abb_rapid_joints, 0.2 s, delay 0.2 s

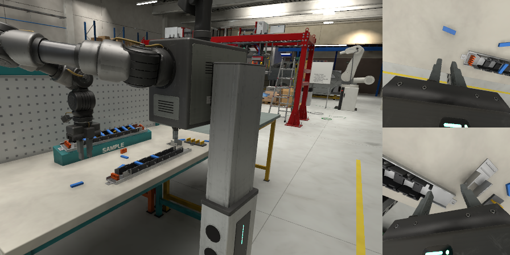R joints 92 40 -122 111 -61 -9 -73, 452 -299 70, 0 0 -100, 78 -63 0, 67. L joints 102 46 -123 139 -67 -12 4, 353 300 146, 0 0 -100, 11 -99 0, 22. Torso joints 855. Base. Camera -505 712 476, 62 -75 -23, -76 -64 4
T_ROB_R: MoveAbsJ [91.7,40.4,-121.8,110.7,-60.6,-8.9,-73.4], vmax, fine, tool0;
T_ROB_R: g_MoveTo 66.9;
T_ROB_L: MoveAbsJ [102.4,46.0,-123.0,138.8,-67.4,-11.8,4.3], vmax, fine, tool0;
T_ROB_L: g_MoveTo 22.4;
Set_torso [854.7];
Set_base [0.0,0.0,0.0];

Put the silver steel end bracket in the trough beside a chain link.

T_ROB_R: MoveAbsJ [90.2,43.2,-118.4,99.9,-62.3,-4.3,-53.5], vmax, fine, tool0;
T_ROB_L: MoveAbsJ [102.3,46.0,-123.0,138.8,-67.4,-11.8,4.3], vmax, fine, tool0;
Set_base [0.1,0.0,0.0];
